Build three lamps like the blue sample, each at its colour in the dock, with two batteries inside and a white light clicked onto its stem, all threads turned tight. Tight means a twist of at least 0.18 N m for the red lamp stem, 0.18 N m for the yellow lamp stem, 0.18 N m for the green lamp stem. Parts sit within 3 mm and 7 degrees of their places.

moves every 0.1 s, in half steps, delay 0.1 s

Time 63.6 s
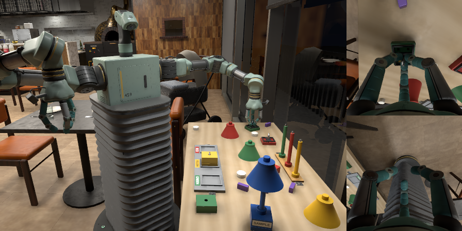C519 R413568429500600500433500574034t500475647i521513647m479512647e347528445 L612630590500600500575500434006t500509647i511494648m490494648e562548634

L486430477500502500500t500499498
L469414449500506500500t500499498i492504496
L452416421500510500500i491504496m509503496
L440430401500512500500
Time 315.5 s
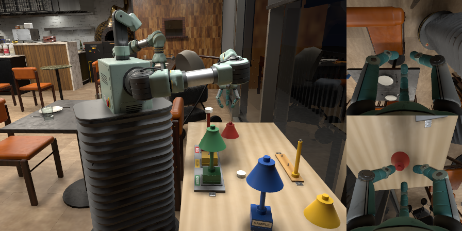C519 R569594563500600499425500567045t500470646i526515646m474515646e561538492 L476568651500600500541500409029t500523646i520489646m481489646e411528669

R529570538
R517562520
R507546507
R500526500
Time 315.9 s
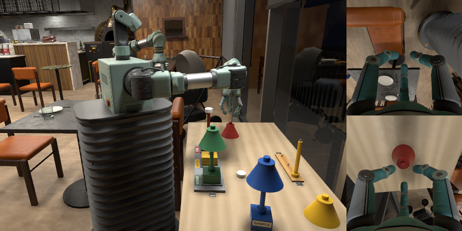C519 R574606570499600499425500567045t500470646i526515646m474515646e560545501 L476568651500600500541500409029t500523646i520489646m481489646e411528669

hold
hold
hold
hold
R503516496502502500500t500504500i496498500m504498500
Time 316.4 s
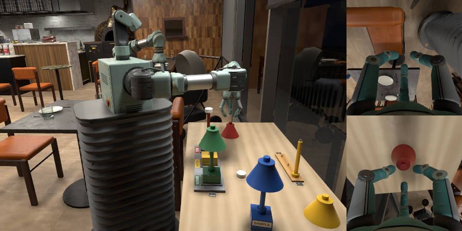C519 R574608570500600499425500567045t500470646i526515646m474515646e560548501 L476568651500600500541500409029t500523646i520489646m481489646e411528669

R503532496
R503548496t500501500i499499500m501500500
R500552498t500504499i495497498m506497498
R498544498t500501500i499499500m501499500
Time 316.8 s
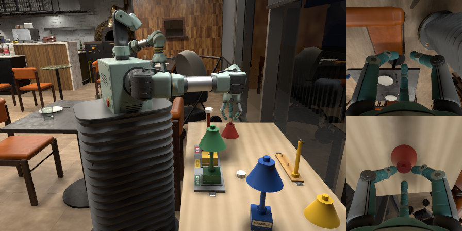C519 R575614570500600500426500567039t500473646i524514646m476514646e560551501 L476568651500600500541500409029t500523646i520489646m481489646e411528669

R498532498t500505499i494496498m507496498
Rt500509497i488493495m512493495
Rt500501500i498499500m502499500
Rt500496501i505503502m495503502
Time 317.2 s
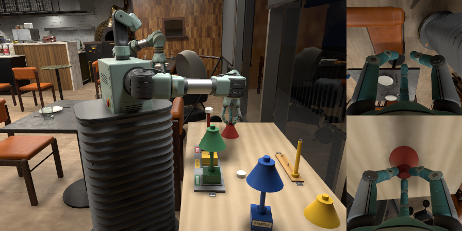C519 R575619570500600500426500567021t500480644i515509643m485509643e560555501 L476568651500600500541500409029t500523646i520489646m481489646e411528669

Rt500494503i508505504
hold
Rt500499501
Rt500505500i496498500m503498501
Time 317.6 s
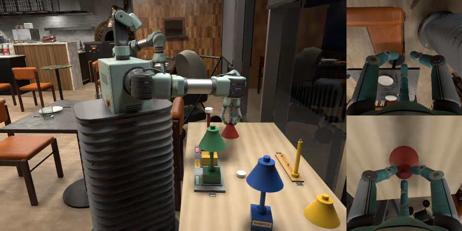C519 R575619570500600500426500567035t500474647i522513647m478513646e560555501 L476568651500600500541500409029t500523646i520489646m481489646e411528669

Rt500506500
Rt500506500i495497500m504498500
Rt500506500i496497500m505497500
Rt500506500i496497500m505497500
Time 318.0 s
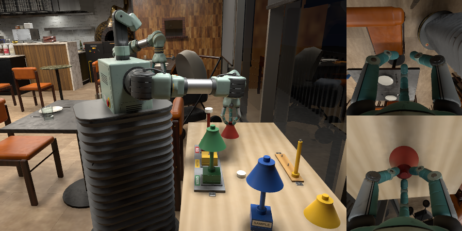C519 R575619570500600500426500567025t500480647i518510647m481511647e560555501 L476568651500600500541500409029t500523646i520489646m481489646e411528669

Rt500506500i495497500m505497500
Rt500506500i495498500m505497500
R498498498t500506500i495498500m505497500
Rt500504498i496498498m505497498
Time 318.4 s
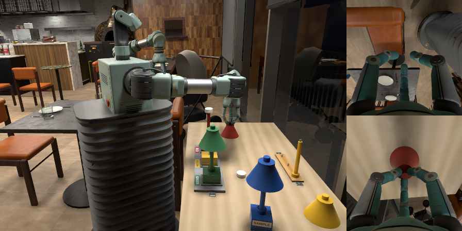C519 R575619570500600500426500567015t500486648i514508647m486508648e560555501 L476568651500600500541500409029t500523646i520489646m481489646e411528669

Rt500509495i488493493m512493493
Rt500515491i481489487m519489487
Rt500517490i479488486m521488485
Rt500516491m520489486
hold
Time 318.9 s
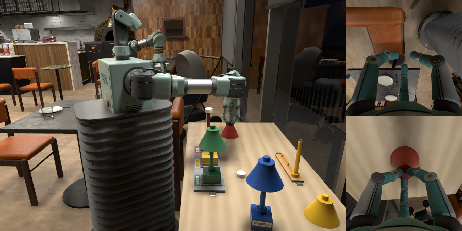C519 R575619570500600500426500567012t500488646i513507646m487507647e560555501 L476568651500600500541500409029t500523646i520489646m481489646e411528669

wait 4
R499496496
hold
hold
R498496498
hold
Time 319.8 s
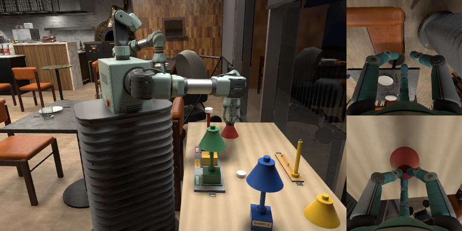C519 R575619570500600500426500567012t500488646i513507646m487507646e560555501 L476568651500600500541500409029t500523646i520489646m481489646e411528669

hold
R497468495
R494436489
R483402474
R469386459
R460378445
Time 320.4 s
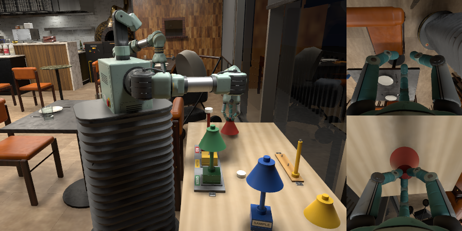C519 R574611569500600500426500567012t500488646i513507646m487507646e560550499 L476568651500600500541500409029t500523646i520489646m481489646e411528669

R454378434
R450380429
R447384425
R446388422
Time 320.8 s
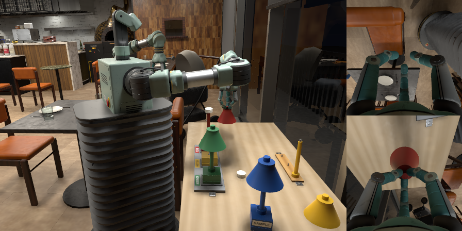C519 R567592559500600501426500567012t500488646i513507646m487507646e561538489 L476568651500600500541500409029t500523646i520489646m481489646e411528669

R444390420
R443392418
R441394415
R437398413
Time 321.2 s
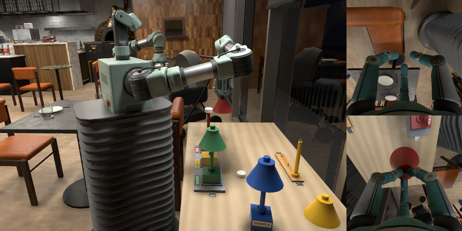C519 R558574547500600501426500567012t500488646i513507646m487507646e559527477 L476568651500600500541500409029t500523646i520489646m481489646e411528669

R436404410
R432414407
R431430405
R439466415
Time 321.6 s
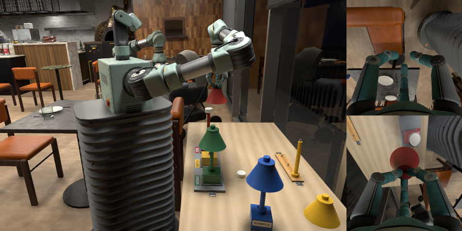C519 R548558533500600501426500567012t500488646i513507646m487507646e555518465 L476568651500600500541500409029t500523646i520489646m481489646e411528669

R450502429
R470532455
R482544476
R494534491
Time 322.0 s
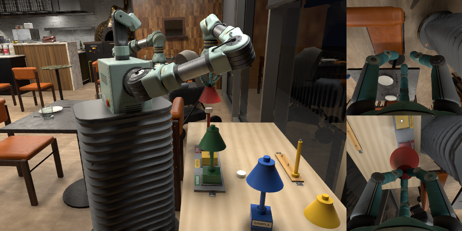C519 R539556520500600500426500567012t500488646i513507646m487507646e552518455 L476568651500600500541500409029t500523646i520489646m481489646e411528669

hold
hold
hold
hold
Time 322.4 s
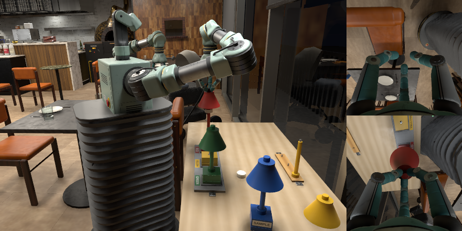C519 R539560520500600500426500567012t500488646i513507646m487507646e553521454 L476568651500600500541500409029t500523646i520489646m481489646e411528669

hold
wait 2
R498500500t500515492m520490488
hold
hold
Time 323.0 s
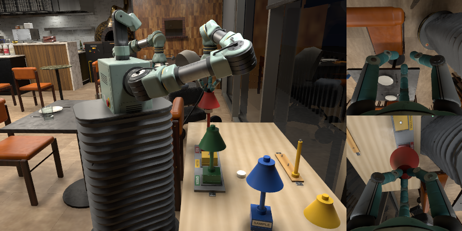C519 R538560520500600500426500567012t500488646i513507646m488507646e553521454 L476568651500600500541500409029t500523646i520489646m481489646e411528669

hold
R498530498
R496562497500498500500
R496582497
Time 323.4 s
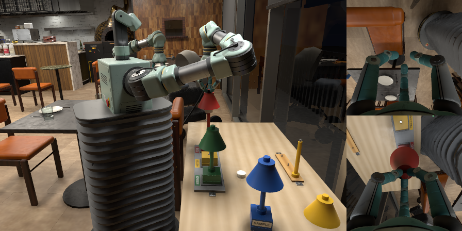C519 R538563520500600500426500567012t500488646i513507646m488508646e553521454 L476568651500600500541500409029t500523646i520489646m481489646e411528669

R498580498
R498562498
R498546498
R496528497
